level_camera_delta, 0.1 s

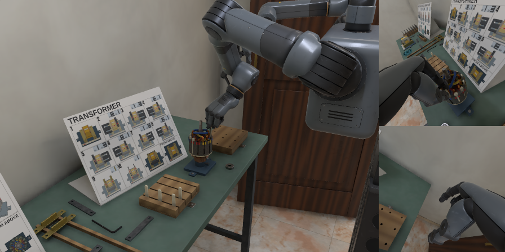R 210 387 1471, 0 100 0, -81 0 59, 50, tips 16 1 124, 28 91 126, 6 44 75, -13 40 66. L 76 533 1145, -19 96 20, 69 -1 72, 0, tips 16 -33 124, 24 -49 125, 6 -45 64, -14 -43 56. Base. Camera 704, 0 42 91, 100 0 0

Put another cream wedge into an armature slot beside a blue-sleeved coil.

R500500500500500500499t500500500i500500500m500500500r500500500 L501491500500500500501t501501499i500497501m500500500r500500500 B500500500
